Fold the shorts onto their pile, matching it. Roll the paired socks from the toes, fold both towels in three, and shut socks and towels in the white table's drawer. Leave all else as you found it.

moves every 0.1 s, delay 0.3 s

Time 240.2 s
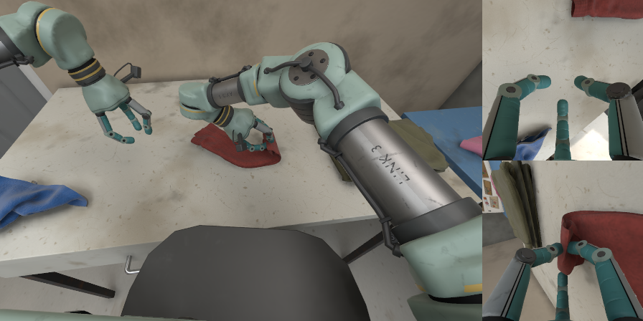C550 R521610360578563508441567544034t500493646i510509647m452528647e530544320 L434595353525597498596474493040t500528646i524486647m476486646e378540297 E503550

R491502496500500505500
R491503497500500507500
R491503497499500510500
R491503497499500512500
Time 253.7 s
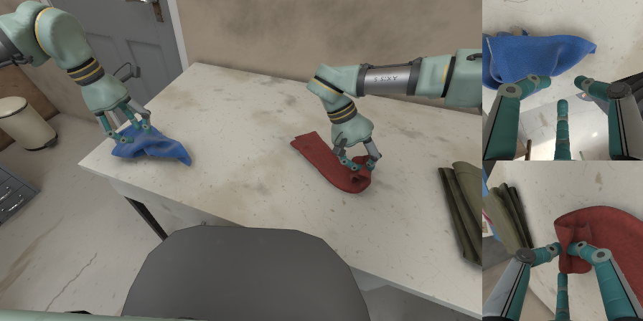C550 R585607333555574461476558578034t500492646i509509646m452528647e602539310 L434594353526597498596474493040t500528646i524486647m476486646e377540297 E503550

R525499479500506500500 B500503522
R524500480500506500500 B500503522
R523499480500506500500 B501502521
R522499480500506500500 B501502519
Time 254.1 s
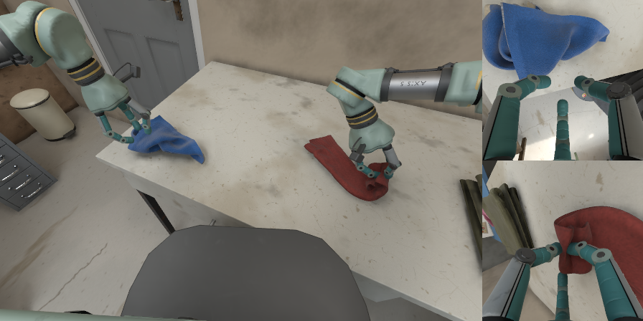C550 R592607327552574458481558579034t500492646i509509646m452528647e609539305 L434594353526597498596474493040t500528646i524486647m476486646e378540298 E503550

R521499481500505500500 B500502518
R520499482500505500500 B500502517
R518498482500504500500 B500502517
R517499483500504500500 B500502516
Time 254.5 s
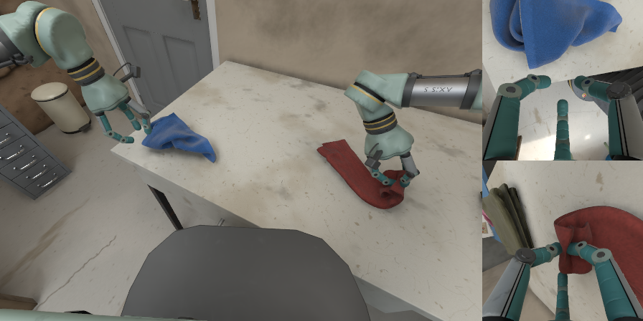C550 R600607320549574455486558580034t500492646i509509646m452528647e617539299 L434594353525597498596474493040t500528646i524486647m476486646e377540297 E503550

R515500484499504500500 B500502515
R514499485500504500500 B501502513
R513499487500504500500 B501501512
R511499488500503500500 B500501510
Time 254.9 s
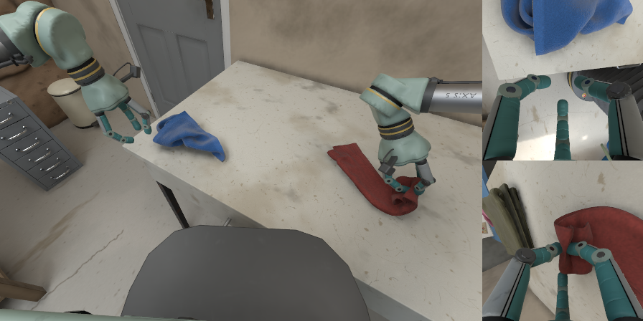C550 R605607315547574453490558581034t500492646i509509646m452528647e622539294 L434594354525597498596474493040t500528646i524486647m476486646e377540297 E503550

R510499489500503500500 B500501509
R509499489 B500501508
R507498491500502500500 B500501507
R506499493 B500501506
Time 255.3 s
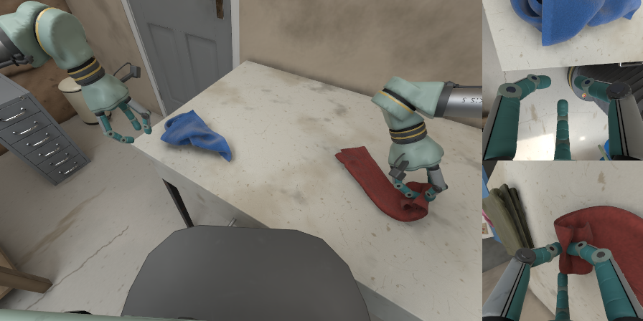C550 R609607312545574451493558581034t500492646i509509646m452528647e625539290 L434594354525597498596475493040t500528646i524486647m476486646e377540297 E503550

R504499494 B500501504
R503499496500501499500 B500500503
hold
R502499498
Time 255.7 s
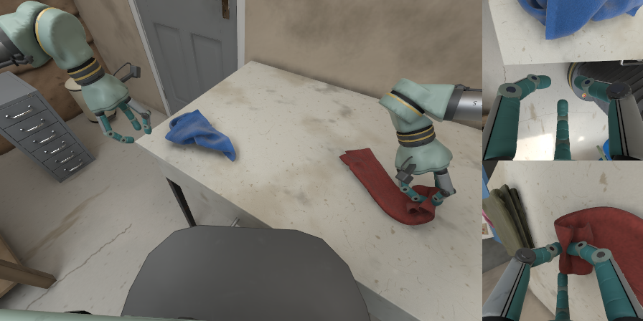C550 R611607310544574450494558581034t500492646i509509646m452528647e627539288 L434594354525597498596474493040t500528646i524486647m476486646e377540297 E503550

R501499498
hold
hold
E497500
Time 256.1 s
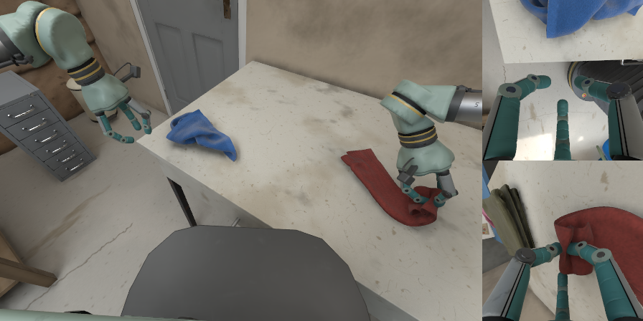C550 R611607309545574450495558581034t500492646i509509646m452528647e627539287 L434594354525597498596475493040t500528646i524486647m476486646e377540297 E503550

E480500
E449500
E414500
E385500
E372501
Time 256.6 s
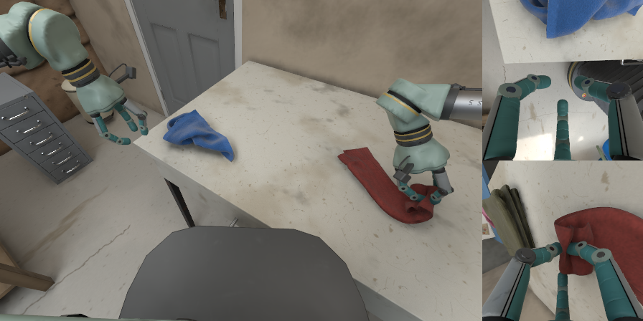C550 R606607316548574453490558581034t500492646i509509646m452528647e623539296 L426594349525597500597475500040t500528646i524486647m476486646e373540289 E499550

E377501
E399500
E435500
hold
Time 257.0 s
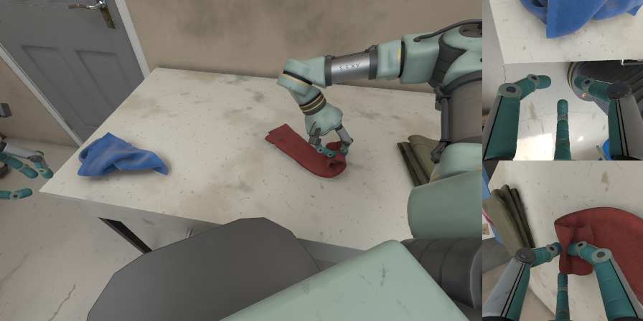C550 R554607356564574481453558566034t500492646i509509646m452528647e580539346 L380594300522597512586475545040t500528646i524486647m476486646e362540222 E471550

hold
hold
hold
hold
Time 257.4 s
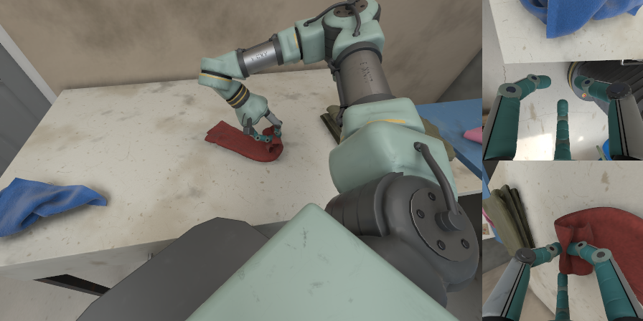C550 R526607365567574495440558554034t500492646i509509646m452528647e553539361 L368594272519597517573475563040t500528646i524486647m476486646e368540192 E458550

hold
R499500500500500497500
R498502500500501493500
R495504500499501489500
R494505499499502487500
R493505499499502487500
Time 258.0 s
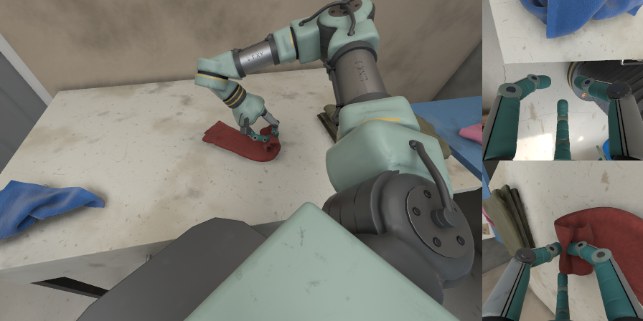C550 R525608365569572496441560554034t500492646i509509646m452528647e550539361 L368594271519597517573475563040t500528646i524486647m476486646e368540191 E458550

R492505499499502488500
R492504500500502492500
R492503500500503496500
R491502500500504499500
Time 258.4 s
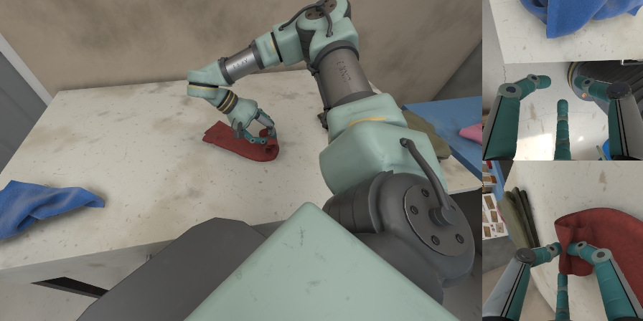C550 R523609365578562493451568555034t500492646i509509646m452528647e540540362 L368594271519597517573475563040t500528646i524486647m476486646e368540191 E458550

R490501501500504501500
R489501501
R489501501500503502500
R489502501500504502500
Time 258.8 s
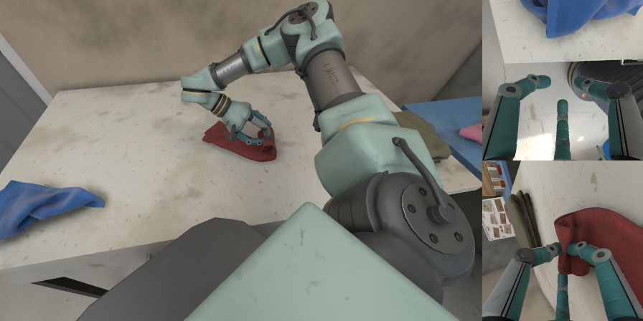C550 R520610365580560490455570556034t500492646i509509646m452528647e535541362 L368594271519597517573475563040t500528646i524486647m476486646e368540191 E458550

R489502501501505502500
R489502502501505505500
R488502502502505508500
R489503502503505512500
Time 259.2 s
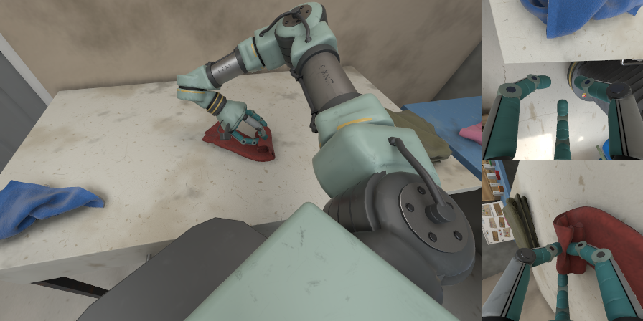C550 R517611365578561487456569558034t500492646i509509646m452528647e533542362 L368594271519597517573475563040t500528646i524486647m476486646e368540191 E458550

R490503502503506514500
R491503502503506514500
R493502502503505512500
R496501501502504508500
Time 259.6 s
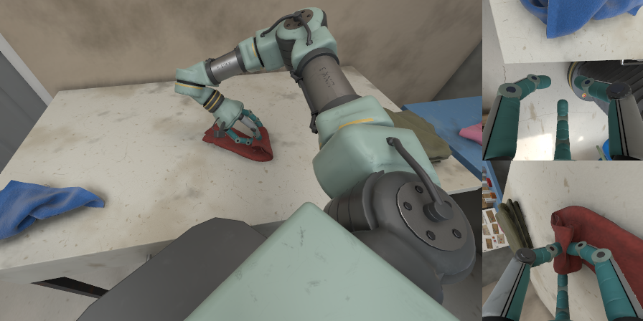C550 R513612366571569485453563562034t500492646i509509646m452528647e535545362 L368594271519597517573474563040t500528646i524486647m476486646e368540191 E458550

R498500500
hold
hold
hold
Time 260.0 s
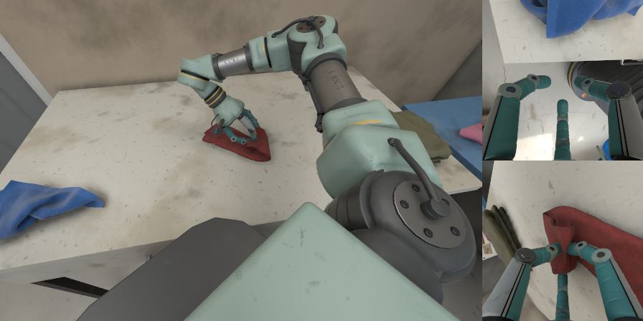C550 R510613367563576483450556566034t500492646i509509647m452528647e540547363 L368594271519597517573475563040t500528646i524486647m476486646e368540191 E458550

hold
hold
R500499499
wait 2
Rt500489499i509501499
hold
Rt500487500i509502500
Rt500489502i509504501
hold
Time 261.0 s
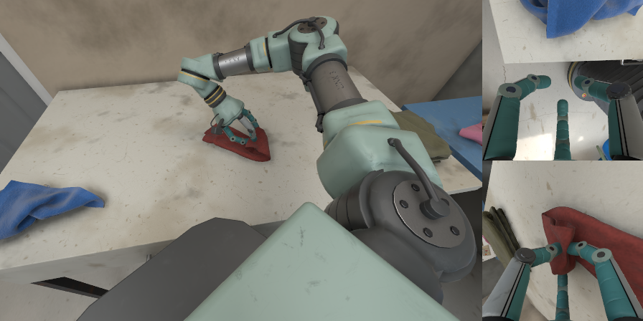C550 R510613367562576483450556566039t500488645i512509646m452528647e540547363 L368594271519597517573475563040t500528646i524486647m476486646e368540191 E458550

hold
Rt500498500
Ri501501500
hold
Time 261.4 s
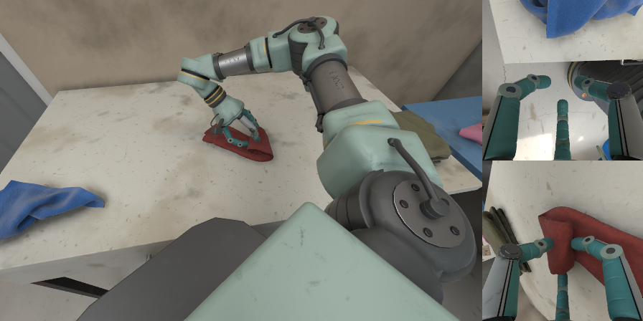C550 R510613367562576483450556566054t500475647i522512646m452528647e540547363 L368594271519597517573475563040t500528646i524486647m476486646e368540191 E458550

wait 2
R499496500501500504500
R497494501502500508500
R496491502503499513500
R497490502504499516500
R500488501504498518500
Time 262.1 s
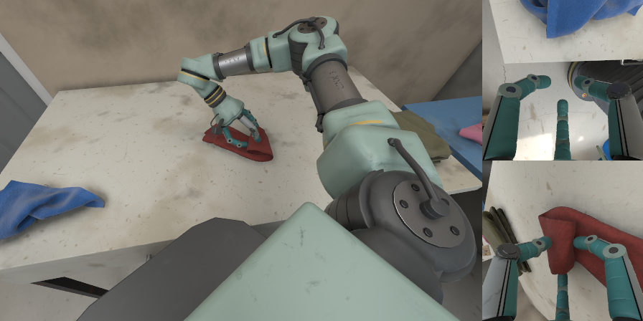C550 R510613367561577483449555566056t500473647i523513647m452528647e541547363 L368594271519597517573475563040t500528646i524486647m476486646e368540191 E458550

R502486500504496519500
R505484499504494519500
R507484497504493519500
R508485496504493519500
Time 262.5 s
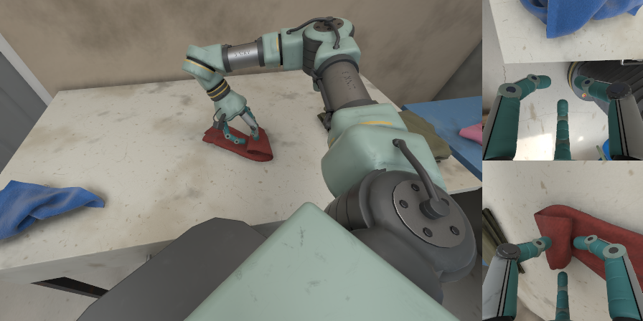C550 R508611367550586487441545567056t500473647i523513647m452528647e548547362 L368594271519597517573475563040t500528646i524486647m476486646e368540191 E458550

R509488496504492519500
R509492496503488516500
R509495496502484513500
R508497495501480510500
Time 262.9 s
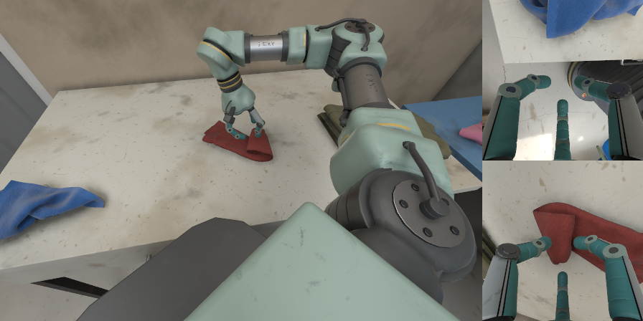C550 R509607367530595494428526564056t500473647i523513647m452528647e564548359 L368594271519597517573474563040t500528646i524486647m476486646e368540191 E458550

R508498495500478508500
R509499494500477508500
R509499494500476508500
R509499494501476508500
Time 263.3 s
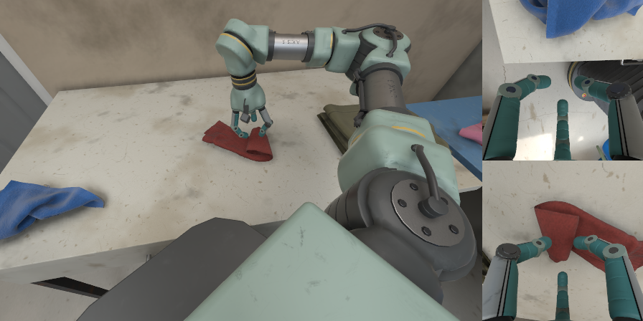C550 R511605366516599500415514551056t500473647i523513647m452528647e573550356 L368594271519597517573475563040t500528646i524486647m476486646e368540191 E458550

R510499494501476508500
R510499494501476508500
R510499494500476508500
R509499494500477508500
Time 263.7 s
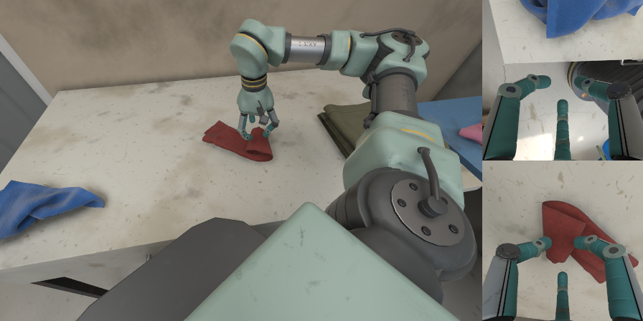C550 R514605365507600504404506528056t500473647i523513647m452528647e580551353 L368594271519597517573475563040t500528646i524486647m476486646e368540191 E458550

R509499494500478507500
R508499494501480507500
R508499495501481506500
R507499495501483506500
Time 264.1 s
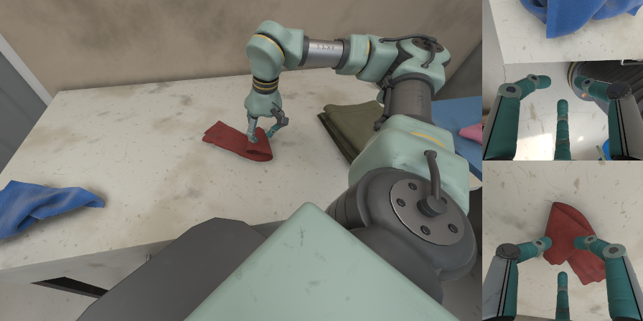C550 R516606363498600505400498503056t500473647i523513647m452528647e588552349 L368594271519597517573475563040t500528646i524486647m476486646e368540192 E458550

R506499496500485505500
R505499496500488504500
R504499497500491503500
R503499498500494502500
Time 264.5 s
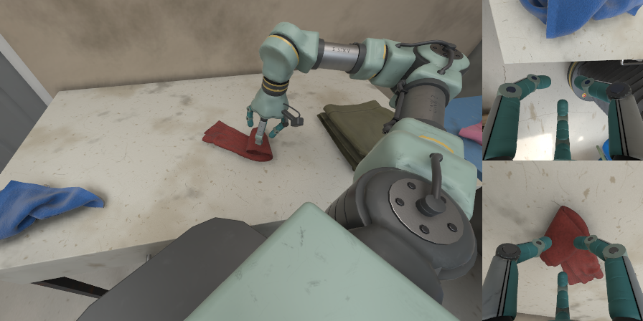C550 R518606362490599504402491483056t500473647i523513647m452528647e593553345 L368594271519597517573475563040t500528646i524486647m476486646e367540192 E458550

R502499498
hold
hold
hold
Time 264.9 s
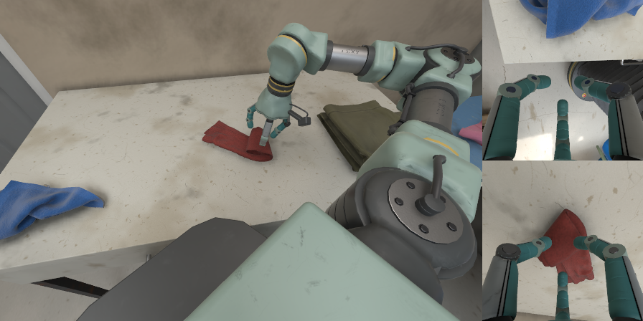C550 R519606361487599503404488473056t500473647i523513647m452528647e596553343 L368594271519597517573475563040t500528646i524486647m476486646e367540192 E458550

Rt500498500i512507501m515491500
Ri514508502m514492500
Ri514508501m514492500
Ri513508500m512493500
Ri512507499m511494500
